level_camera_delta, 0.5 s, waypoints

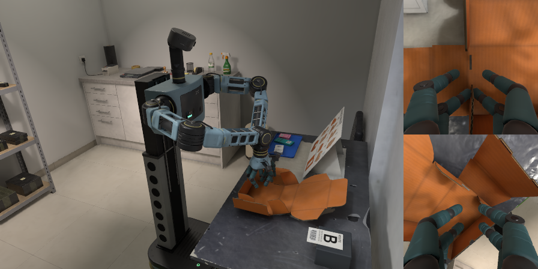R 197 716 1056, -2 100 1, -97 -2 -26, 25, tips 18 -21 130, 19 20 130, -19 22 131, -19 -21 130. L 283 818 1246, 28 95 -15, -46 0 -89, 37, tips 18 27 131, 19 -26 131, -19 -5 128, -19 9 130. Base. Camera 856, -3 41 91, 100 7 0

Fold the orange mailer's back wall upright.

R565510450505418502504t500498501i500502501m500501501r500498501 L500501500500500500501t500500500i500500500m500512494r500484492 B500500500
